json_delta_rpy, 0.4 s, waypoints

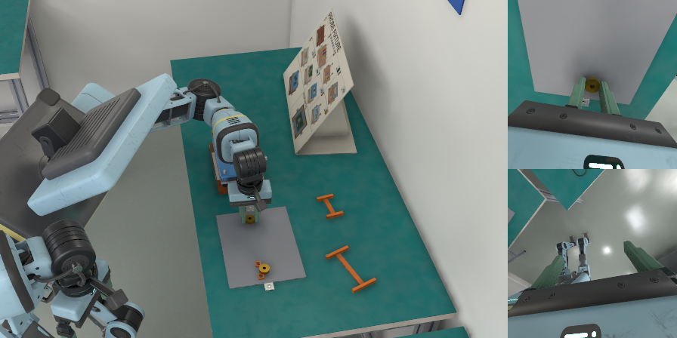R 328 -281 347, 0 0 -100, 0 -100 0, 110. L 440 312 22, 0 0 -100, -91 -41 0, 26. Base. Camera 785 -789 1337, -21 68 -70, 96 29 0

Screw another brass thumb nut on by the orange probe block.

{"right": {"position": {"x": 0.0, "y": 0.1, "z": 0.0}}, "left": {"position": {"x": -0.4, "y": 1.0, "z": 4.9}, "rotation": {"roll": 0.0, "pitch": -0.1, "yaw": 0.0}, "grip": 0.00}, "base": {"forward": 0.0, "left": 0.1, "turn_left": 0.0}}
